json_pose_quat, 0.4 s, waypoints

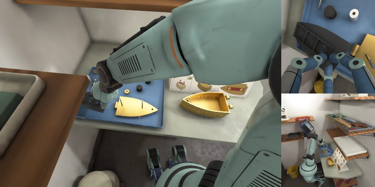R 326 345 116, 19 38 -90, -39 -82 -43, 7, tips 0 -11 147, 9 5 146, -11 7 146. Base. Head -7 59. Camera 48 203 597, 51 -6 -86, -11 -99 0
{"arm": {"position": [0.326, 0.345, 0.116], "rotation": [0.213, -0.952, 0.216, -0.050], "gripper": 0.007, "thumb": [0.000, -0.011, 0.147], "index": [0.009, 0.005, 0.146], "middle": [-0.011, 0.007, 0.146]}, "base": [0.000, 0.000, 0.000], "head": [-0.114, 1.029]}

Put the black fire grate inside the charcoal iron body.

{"arm": {"position": [0.329, 0.254, 0.161], "rotation": [0.190, -0.918, 0.342, -0.066], "gripper": 0.021, "thumb": [0.000, 0.014, 0.130], "index": [-0.019, -0.010, 0.123], "middle": [0.017, -0.011, 0.123]}}
